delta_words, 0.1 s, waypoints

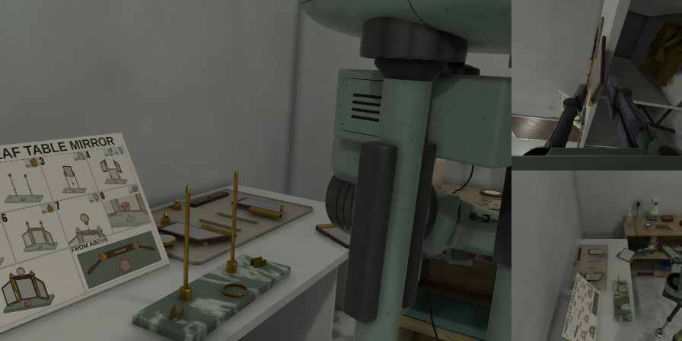R 409 417 1223, -94 6 33, 12 98 17, 34. Base. Camera 428, 1 21 98, 100 -5 0

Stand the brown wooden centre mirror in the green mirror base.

R left 20 down 7 away 15 tipnear 7 cw 5 tipleft 8 B500500500
